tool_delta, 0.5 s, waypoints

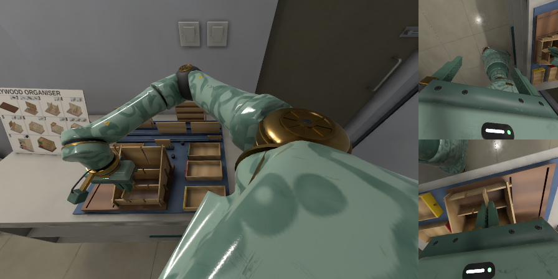R -268 437 204, 0 100 0, -100 0 -1, 3. L -395 180 -116, 0 100 0, 48 0 88, 110. Base. Head -62 46. Camera 541, 0 72 70, 100 0 0

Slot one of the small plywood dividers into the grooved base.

R499500509501501500497 L500500500 B500500500
